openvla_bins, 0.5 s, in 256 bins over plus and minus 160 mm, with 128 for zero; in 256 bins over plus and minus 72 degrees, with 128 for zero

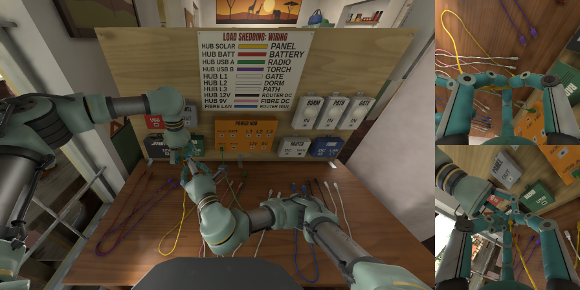R -93 69 508, -42 -54 73, 15 75 64, 33, tips 0 -25 146, 21 12 147, -21 12 147. L -145 59 576, -1 79 61, -76 -41 51, 9, tips 0 12 131, 11 -3 131, -12 -8 132. Base. Head 0 36. Camera 608, 0 -81 -59

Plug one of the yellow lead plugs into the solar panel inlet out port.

124 132 131 128 128 128 59 128 128 128 128 128 128 128 128 128 128 128 128 128 128 128 0 128 128 128 128 128 128 128 128 128 128 128 128 128 128
